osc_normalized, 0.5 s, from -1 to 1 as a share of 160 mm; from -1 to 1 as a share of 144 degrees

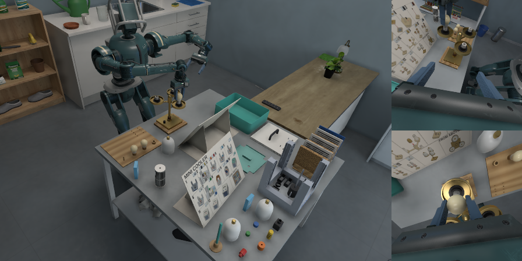R 526 -5 266, -2 0 -100, -16 -99 1, 41. L 394 263 309, 14 -81 -57, -99 -17 0, 99. Base. Camera 1527 -1063 1193, -48 61 -63, 74 67 8

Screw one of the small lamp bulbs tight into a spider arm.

[0.000, -0.001, -0.007, -0.007, -0.004, -0.421, 0.31, 0.000, 0.000, 0.000, 0.000, 0.000, 0.000, -0.81, 0.000, 0.000, 0.000]
